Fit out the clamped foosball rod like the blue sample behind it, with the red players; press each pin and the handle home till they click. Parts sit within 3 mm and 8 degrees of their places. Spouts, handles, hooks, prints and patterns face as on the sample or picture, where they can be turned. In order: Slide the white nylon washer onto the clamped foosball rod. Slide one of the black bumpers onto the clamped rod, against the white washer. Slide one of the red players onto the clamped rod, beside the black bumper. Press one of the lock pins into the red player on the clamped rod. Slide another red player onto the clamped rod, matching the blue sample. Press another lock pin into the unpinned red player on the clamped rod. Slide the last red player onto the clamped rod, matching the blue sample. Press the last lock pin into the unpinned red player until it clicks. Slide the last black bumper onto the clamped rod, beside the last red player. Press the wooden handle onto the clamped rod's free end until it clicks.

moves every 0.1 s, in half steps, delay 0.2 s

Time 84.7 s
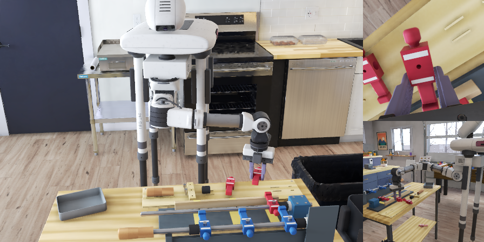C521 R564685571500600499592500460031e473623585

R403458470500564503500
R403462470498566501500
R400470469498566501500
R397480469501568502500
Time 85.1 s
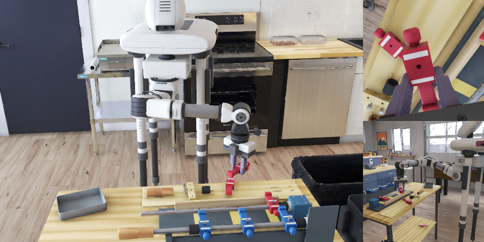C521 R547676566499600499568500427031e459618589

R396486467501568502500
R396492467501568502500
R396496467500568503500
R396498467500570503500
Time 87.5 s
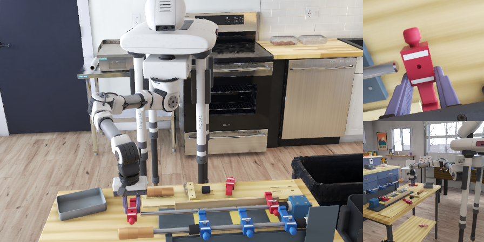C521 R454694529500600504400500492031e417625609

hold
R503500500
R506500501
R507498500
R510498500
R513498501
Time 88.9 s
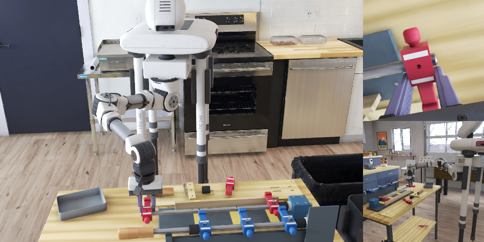C521 R471694530500600504400500492031e423624604

R600500508
R600500508
R600498508
R602498507
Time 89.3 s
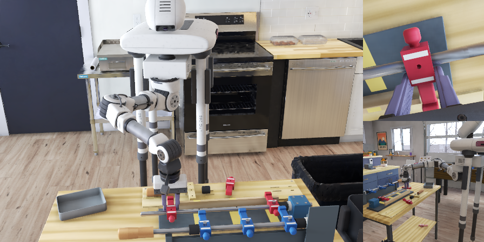C521 R490694531500600504400500492031e430624599

R601500505
R601500505
R600500508
R598500508
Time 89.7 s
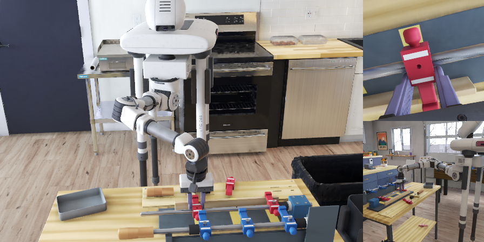C521 R515693533500600504400500492031e447624590

R595500507
R581500505497500500500
R567500503
R548500502494500499500
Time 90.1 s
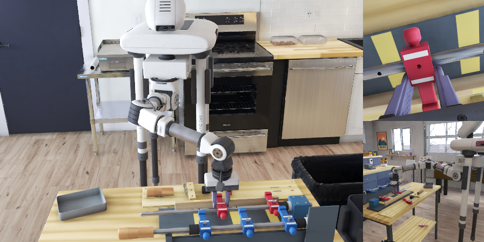C521 R535694535500600503400500492031e462625586

R534500502
R518500501497500500500
R510500500497500500500
R504500499
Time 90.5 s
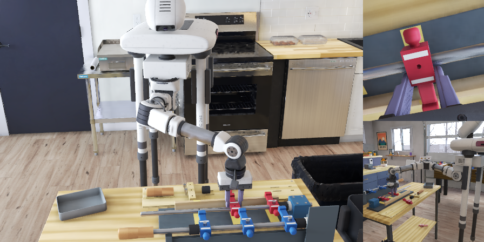C521 R543694535500600501400500492031e468626585

hold
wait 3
R500500500500500500513
hold
hold
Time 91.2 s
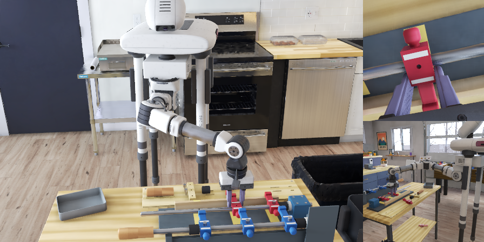C521 R543694535500600500400500492031e468625585

hold
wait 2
R500496500
R500488500
R498478501
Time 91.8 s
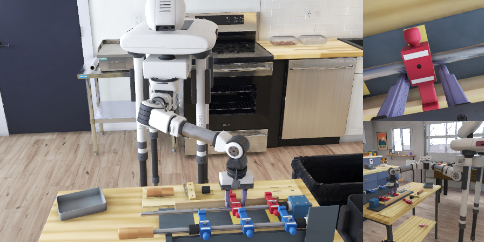C521 R543694535500600500400500492044e468625585

R497470502498502501500
R490466507494504502500
R478466514487506502500
R463472524478512504500
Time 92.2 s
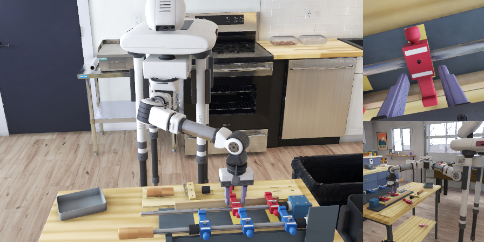C521 R543688536500600499400500493044e467622586

R450482537470518507500e434452529
R437492546463520507500e423472530
R428498553457522509500e414496528
R422502555454524509500e425510526
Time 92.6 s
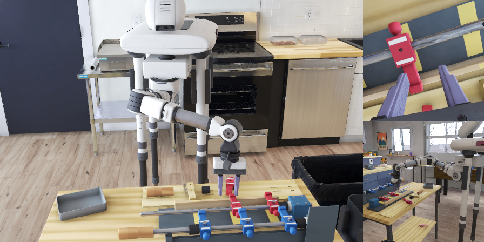C521 R534683542495598480400496504044e453613592

R424504556454526509500e442506523
R423508557454526509500e456512518
R423510557454526509500e466518511
R429512552459524508500e482510506
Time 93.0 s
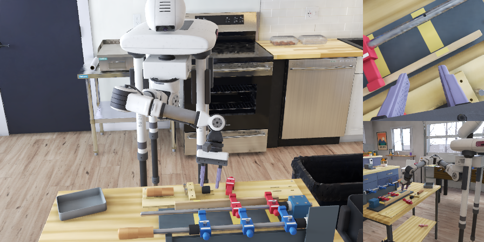C521 R517683554483585450403495524044e439615597

R442510546464520509500
R454510536473516507500
R468508524484510505500e512488499
R481506511491506504500e513484498
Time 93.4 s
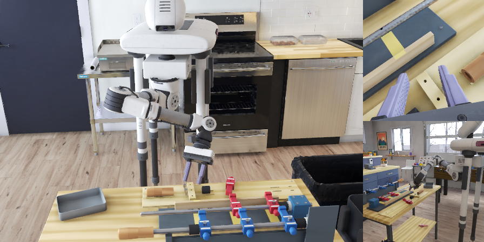C521 R503686564470565431408500540044e436616598

R492502506e510490497
hold
hold
hold
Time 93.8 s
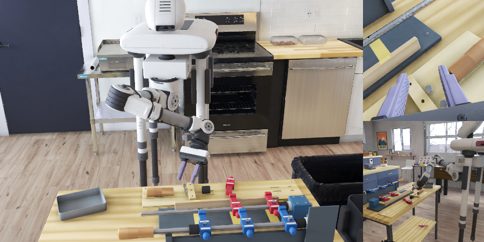C521 R500687567466560428410500543044e438614598

hold
R502502499500500500482
R500506500
R500510500
R500514500
R500518500
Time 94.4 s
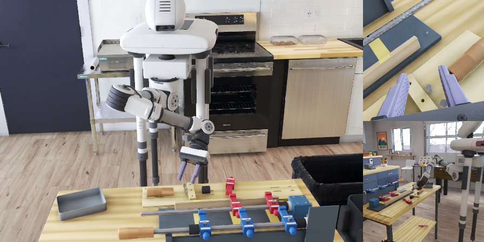C521 R500687567466560428410500543044e439614597

R499520498
R499520498
R500522500
R500522500
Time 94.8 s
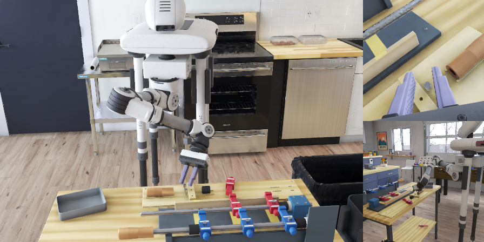C521 R500691567466560428410500543026e439616596

R500520500
R500514500
R500510500
hold
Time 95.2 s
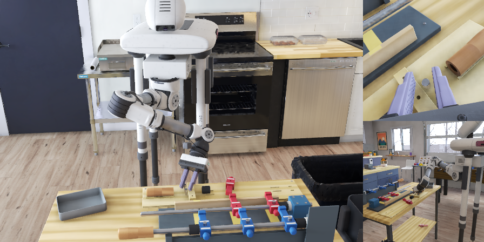C521 R500696567466560428410500543026e440620595

hold
hold
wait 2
R500500500502500499481
hold
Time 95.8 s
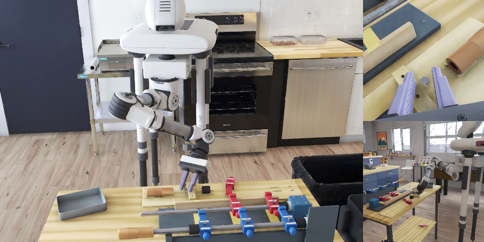C521 R500697566466560428410500543026e440620594

hold
hold
hold
hold
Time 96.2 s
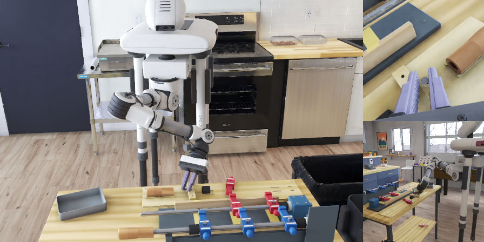C521 R500697566466561428410500543010e440620595

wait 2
R500496500
R500492500
R498486501
R500480500
R502474499
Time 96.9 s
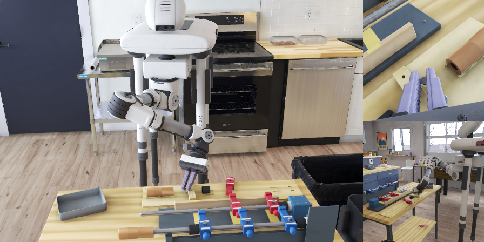C521 R500696566466561428410500543010e440620595

R504468495
R513466488498496501500
R525468477500492500500
R542470462499486498500
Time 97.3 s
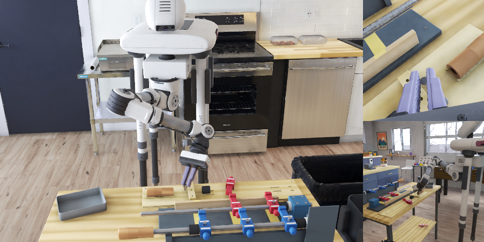C521 R500689566466561428410500543010e439615597

R555474450499482498500e516482498
R568478437499478498500e525486494
R578480430499474498500e519514486
R581480428500472497500e514534482
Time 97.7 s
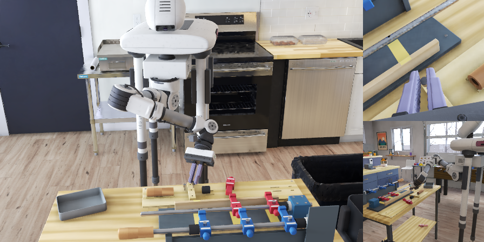C521 R510683557474561425405501533010e443612596

R581482428500472497500e520528483
R581482428499472498500
R578484430499472498500
R568490440499476498500
